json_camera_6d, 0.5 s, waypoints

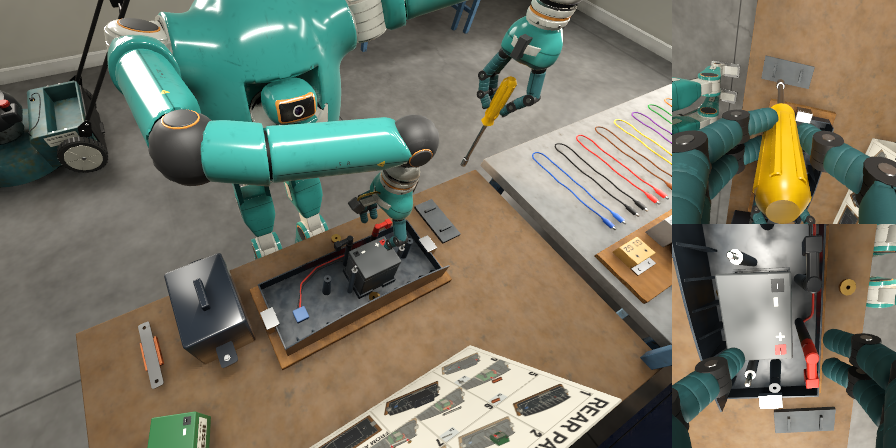R 86 10 668, -9 54 84, -48 -76 44, 56, tips 0 -37 146, 12 36 147, -12 35 147. L 304 -224 625, -6 55 83, 61 68 -41, 13, tips 0 16 145, 12 -12 145, -12 -16 146. Base. Camera 742, 6 -55 -83
{"right": {"position": [0.086, 0.010, 0.668], "rotation": [-0.873, 0.360, -0.329, -0.479, -0.761, 0.437], "gripper": 0.056, "thumb": [0.000, -0.037, 0.146], "index": [0.012, 0.036, 0.147], "middle": [-0.012, 0.035, 0.147]}, "left": {"position": [0.304, -0.224, 0.625], "rotation": [0.792, -0.479, 0.379, 0.607, 0.682, -0.408], "gripper": 0.013, "thumb": [0.000, 0.016, 0.145], "index": [0.012, -0.012, 0.145], "middle": [-0.012, -0.016, 0.146]}, "base": [0.000, 0.000, 0.000]}

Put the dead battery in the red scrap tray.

{"right": {"position": [0.070, 0.046, 0.659], "rotation": [-0.879, 0.363, -0.310, -0.473, -0.753, 0.457], "gripper": 0.086, "thumb": [0.000, -0.053, 0.146], "index": [0.012, 0.051, 0.147], "middle": [-0.012, 0.051, 0.147]}, "left": {"position": [0.304, -0.224, 0.625], "rotation": [0.792, -0.479, 0.378, 0.607, 0.682, -0.407], "gripper": 0.000, "thumb": [0.000, -0.004, 0.136], "index": [0.012, -0.001, 0.140], "middle": [-0.012, 0.004, 0.137]}, "base": [0.000, 0.000, 0.000]}
